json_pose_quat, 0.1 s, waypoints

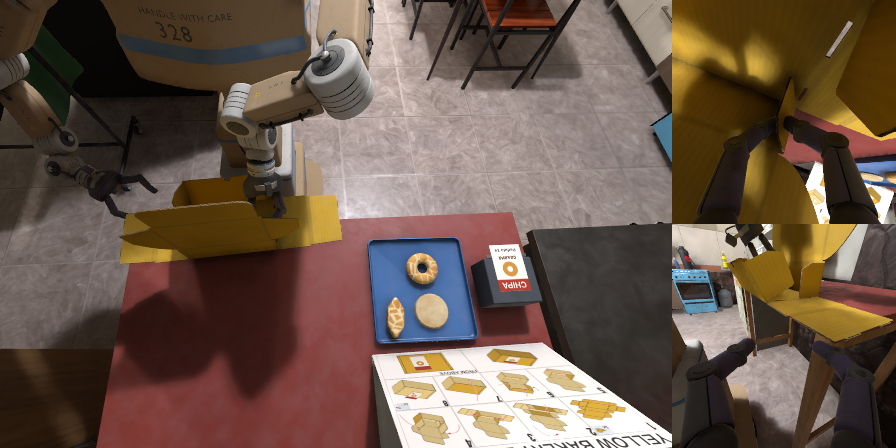R 307 -268 -14, 42 90 -12, 91 -43 0, 67, tips 0 -42 146, 0 42 147. L 421 90 62, 57 -2 -82, -38 88 -28, 0, tips 0 6 144, 0 -7 146. Base. Camera 713 212 800, -37 6 -93, 5 100 5
{"right": {"position": [0.307, -0.268, -0.014], "rotation": [0.357, -0.631, -0.400, -0.561], "gripper": 0.067, "thumb": [0.000, -0.042, 0.146], "index": [0.000, 0.042, 0.147]}, "left": {"position": [0.421, 0.090, 0.062], "rotation": [0.290, -0.231, 0.925, -0.081], "gripper": 0.000, "thumb": [0.000, 0.006, 0.144], "index": [0.000, -0.007, 0.146]}, "base": [0.000, 0.000, 0.000]}

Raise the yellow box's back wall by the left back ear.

{"right": {"position": [0.312, -0.267, -0.014], "rotation": [0.355, -0.633, -0.400, -0.560], "gripper": 0.068}, "left": {"position": [0.422, 0.090, 0.058], "rotation": [0.288, -0.231, 0.926, -0.081], "thumb": [0.000, -0.014, 0.133], "index": [0.000, 0.028, 0.122]}}
